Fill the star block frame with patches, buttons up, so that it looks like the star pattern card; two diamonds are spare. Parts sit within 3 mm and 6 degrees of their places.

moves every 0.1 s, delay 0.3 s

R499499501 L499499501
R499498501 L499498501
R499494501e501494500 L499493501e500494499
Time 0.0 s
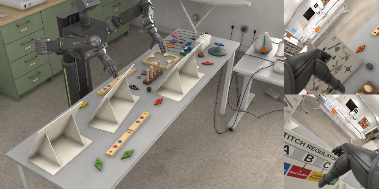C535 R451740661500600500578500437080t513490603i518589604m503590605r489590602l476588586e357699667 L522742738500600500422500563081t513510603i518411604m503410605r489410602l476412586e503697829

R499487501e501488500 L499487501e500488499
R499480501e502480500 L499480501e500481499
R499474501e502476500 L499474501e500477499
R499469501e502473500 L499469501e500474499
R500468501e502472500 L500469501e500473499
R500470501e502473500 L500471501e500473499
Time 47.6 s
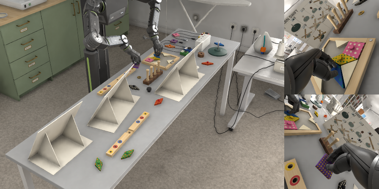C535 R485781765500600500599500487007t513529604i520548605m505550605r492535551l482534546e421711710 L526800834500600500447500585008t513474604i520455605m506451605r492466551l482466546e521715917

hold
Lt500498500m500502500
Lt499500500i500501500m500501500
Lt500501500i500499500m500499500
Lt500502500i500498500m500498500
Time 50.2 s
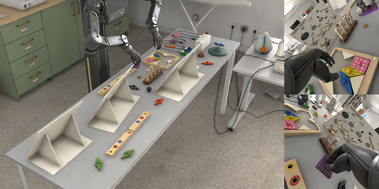C535 R485781765500600500599500487008t512529605i520547605m505550605r492535551l482534546e421711710 L525781829500600500446500584027t512481604i520441605m506441605r492466556l482467550e524708918

Rt501507498 B500524500
B500533500
B500542500
B500550500
B500556500
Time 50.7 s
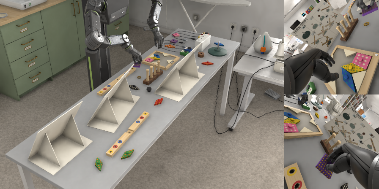C535 R490781772500600500599500487007t512529605i520548605m505550605r492535551l482534546e426711718 L529781836500600500446500584027t512481604i520441605m506441605r492466556l482467550e529708925

B500561500
B500564499
B500566499
B499566500
B499565500
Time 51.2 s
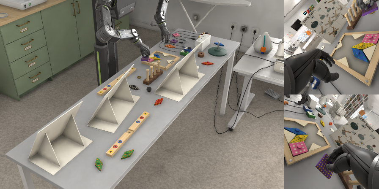C535 R506781798500600500599500487007t513529605i520548605m505550605r492535551l482534546e441711743 L546781861500600500446500584027t512481604i520441605m506441605r492466556l482467550e545708950

B500562500
B500557500
B500551500
B500544500
B500535500
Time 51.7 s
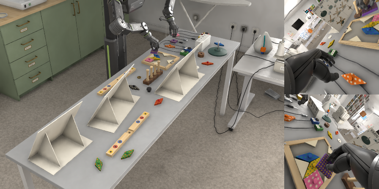C535 R522781824500600499599500487007t513529605i520548605m505550605r492535551l482534546e455711766 L562781888500600500446500584027t512481604i520441605m506441605r492466556l482467550e559708973

B500526500
B500516500
hold
hold
R498500496 B500500500
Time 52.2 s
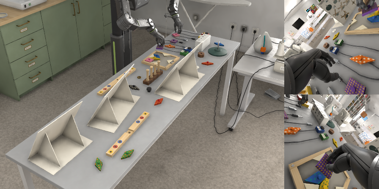C535 R532781841500600499599500487007t513529605i520548605m505550605r492535551l482534546e467711784 L572781904500600500446500584027t512481604i520441605m506441605r492466556l482467550e571708991

R501501487500503500500 L496503503500503500500
R504502476500506500500 L495507507500506500500
R506504458501510500500 L491512511500511500500
R507506442501514499500 L488515512500514499500
R507509432500516499500 L487516512500515499500
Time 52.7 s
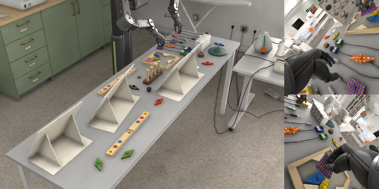C535 R533782838500600500599500485007t513529605i520548605m505550605r492535551l482534546e467711786 L572782904500600500448500585027t512481604i520441605m506441605r492466556l482467550e572708993

R508510430500516500500e486488496 L487516512500515500500
R508515435499515500500e494493498 L488514511500511500500
R507520444499514500500e500497499 L490512510500508500500
R504525462499511500500e504507502 L493508507
R501527479500507500500e506512504
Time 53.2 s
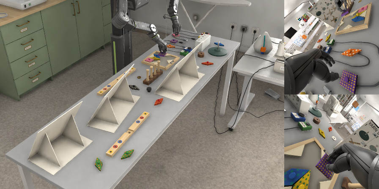C535 R537786811500600501593500464007t513529605i520548605m505550605r492535551l482534546e459705783 L567788910500600500467500594027t512481604i520441605m506441605r492466556l482467550e570707996

R500520493e506512504
Re504506502 L499500501
hold
R499500501499500499500
hold
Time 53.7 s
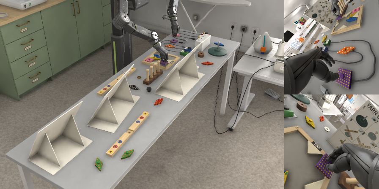C535 R538795801500600501589501455007t513529605i520548605m505550605r492535551l482534546e460708784 L566791911500600500470500595027t512481604i520441605m506441605r492466556l482467550e569707997

hold
R499500501500500500500
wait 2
R500501501500501500500
R501502502
R500504502
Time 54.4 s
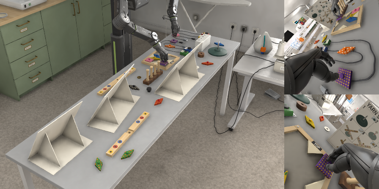C535 R538795801500600500589500455007t513529605i520548605m505550605r492535551l482534546e460709784 L566791911500600500470500595027t512481604i520441605m506441605r492466556l482467550e569707997

R500506502
R499507501
R499507500
R499507500
R499507500
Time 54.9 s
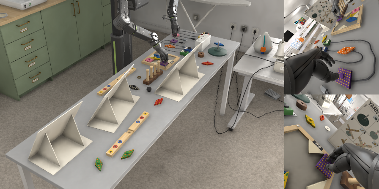C535 R538797802500600500589500454007t513529605i520548605m505550605r492535551l482534546e461710785 L566791911500600500470500595027t512481604i520441605m506441605r492466556l482467550e569707997

R499506500
hold
R499500500t498506498
R498499499
hold
